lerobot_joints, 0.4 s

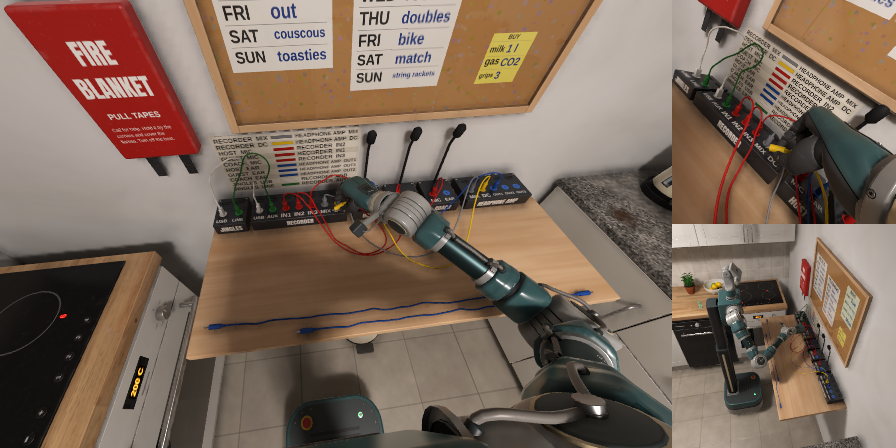R joints 27 45 -38 113 33 -39 28, 578 -80 1037, 38 31 -87, 80 37 48, 1, tips 15 35 125, 16 57 126, 7 45 63, -10 42 56, -22 42 51. Torso joints 813. Base. Head -7 52. Camera 128 -13 1528, 62 -7 -78, -12 -99 0
{"j1.pos": 27.4, "j2.pos": 45.0, "j3.pos": -38.4, "j4.pos": 113.0, "j5.pos": 33.1, "j6.pos": -38.9, "j7.pos": 27.7, "grip.pos": 1, "thumb_x.pos": 15.1, "thumb_y.pos": 35.1, "thumb_z.pos": 124.6, "index_x.pos": 16.0, "index_y.pos": 56.7, "index_z.pos": 125.6, "middle_x.pos": 6.5, "middle_y.pos": 44.7, "middle_z.pos": 63.4, "ring_x.pos": -10.4, "ring_y.pos": 42.4, "ring_z.pos": 55.8, "little_x.pos": -22.1, "little_y.pos": 42.2, "little_z.pos": 50.7, "t1.pos": 812.8, "forward.pos": 0.0, "left.pos": 0.0, "turn_left.pos": 0.0, "pan.pos": -6.9, "tilt.pos": 51.6}

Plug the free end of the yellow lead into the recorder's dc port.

{"j1.pos": 36.2, "j2.pos": 47.2, "j3.pos": -47.5, "j4.pos": 109.6, "j5.pos": 37.8, "j6.pos": -36.3, "j7.pos": 11.7, "grip.pos": 0, "thumb_x.pos": 16.0, "thumb_y.pos": 48.0, "thumb_z.pos": 120.7, "index_x.pos": 18.1, "index_y.pos": 44.0, "index_z.pos": 121.1, "middle_x.pos": 6.5, "middle_y.pos": 44.1, "middle_z.pos": 64.0, "ring_x.pos": -10.2, "ring_y.pos": 42.2, "ring_z.pos": 56.3, "little_x.pos": -21.6, "little_y.pos": 42.2, "little_z.pos": 50.5, "t1.pos": 812.8, "forward.pos": 0.0, "left.pos": 0.0, "turn_left.pos": 0.0, "pan.pos": -6.9, "tilt.pos": 51.6}
